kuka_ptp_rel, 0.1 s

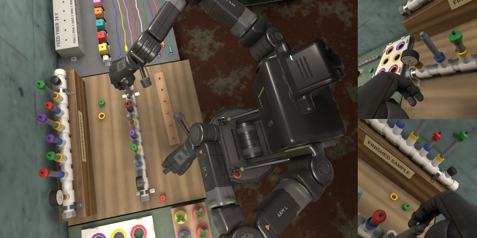R joints 122 46 -99 99 76 -73 57, 585 -204 174, 0 0 -100, 100 -1 0, 8, tips 15 35 124, 24 58 125, 6 57 124, -10 43 56, -22 42 51. L joints 120 28 -101 121 74 -99 120, 456 101 111, 0 0 -100, -86 -50 0, 40, tips 15 -19 124, 24 -74 125, 6 -75 126, -10 -40 66, -21 -39 59. Torso joints 181. Base. Camera 464 193 991, -6 -27 -96, -98 19 0

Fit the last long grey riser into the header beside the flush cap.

R: PTP_REL {A1 -0.13, A2 -0.35, A3 0.04, A4 -0.44, A5 -0.02, A6 0.07, A7 -0.07}
R: GRIP(0.0)
L: GRIP(40.3)
